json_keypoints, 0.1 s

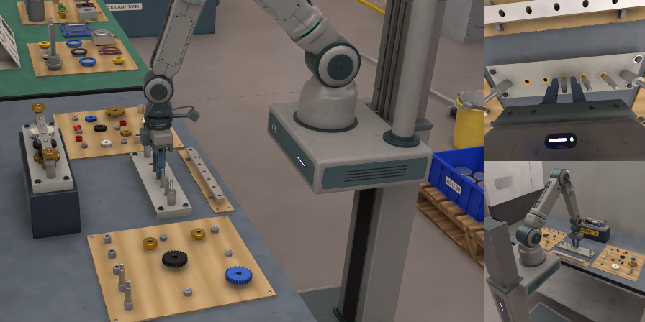R 483 -41 41, 0 0 -100, -5 100 0, 24. Base. Camera 768 1485 870, -28 -84 -46, -96 29 5
{"arm": {"points": [482.6, -40.6, 161.3, 483.6, -62.6, 41.3, 481.5, -18.6, 41.3]}, "base": [0.0, 0.0, 0.000]}

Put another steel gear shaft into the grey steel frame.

{"arm": {"points": [484.1, -37.2, 192.6, 485.2, -59.2, 72.6, 483.0, -15.2, 72.6]}, "base": [0.2, 0.0, 0.000]}
